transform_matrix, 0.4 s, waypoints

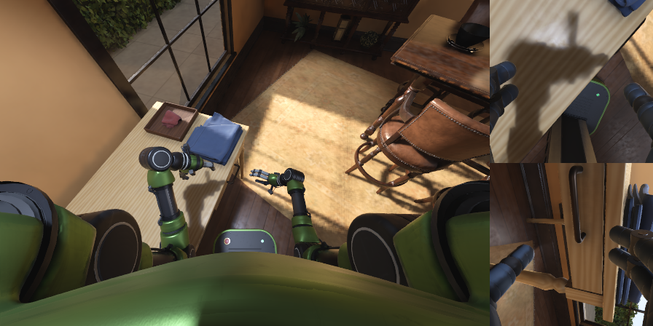R 460 -60 766, 32 87 -37, 13 35 93, 70, tips 0 -44 146, 12 43 147, -12 43 147. L 394 196 982, 18 -1 -98, 24 -97 5, 100, tips 0 59 146, 12 -58 147, -12 -58 147. Base. Head 0 62. Camera 96 0 1625, 47 0 -88, 0 -100 0
right matrix: -0.939 0.127 0.319 0.460 0.344 0.350 0.872 -0.060 -0.001 0.928 -0.372 0.766; gripper: 0.070; thumb: 0.000 -0.044 0.146; index: 0.012 0.043 0.147; middle: -0.012 0.043 0.147
left matrix: 0.954 0.242 0.176 0.394 0.246 -0.969 -0.005 0.196 0.170 0.048 -0.984 0.982; gripper: 0.100; thumb: 0.000 0.059 0.146; index: 0.012 -0.058 0.147; middle: -0.012 -0.058 0.147
base: 0.000 0.000 0.000
head: -0.002 1.082

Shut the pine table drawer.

right matrix: -0.941 0.177 0.290 0.459 0.340 0.483 0.807 -0.105 0.003 0.858 -0.514 0.829; gripper: 0.091; thumb: 0.000 -0.056 0.146; index: 0.012 0.054 0.147; middle: -0.012 0.055 0.147
left matrix: 0.952 0.253 0.170 0.394 0.256 -0.967 0.003 0.196 0.165 0.040 -0.985 0.982; index: 0.012 -0.057 0.147; middle: -0.012 -0.057 0.147
base: 0.000 0.000 0.001
